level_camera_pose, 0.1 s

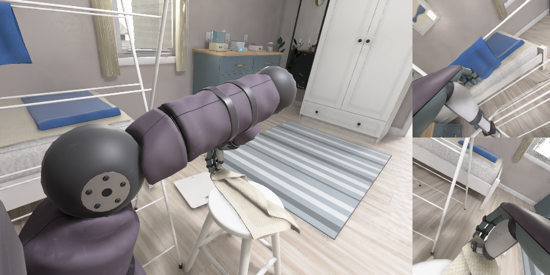R 59 533 774, -16 98 -15, -67 0 75, 3, tips 17 25 140, 22 43 141, 4 43 141, -13 42 136, -27 45 121. L -514 17 517, 0 100 0, 67 0 -75, 114, tips 15 24 137, 21 -109 141, 4 -109 140, -13 -110 136, -28 -111 118. Camera 1024, 3 44 90, 100 -6 0
R515633444484598485433500575003t500500500i500500500m500500500r500500500l500500500 L371504379500600500567500425114t500500500i500500500m500500500r500500500l500500500

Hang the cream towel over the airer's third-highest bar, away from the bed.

R513635445484598486433500575000t500522494i497490495m501494496l500501499
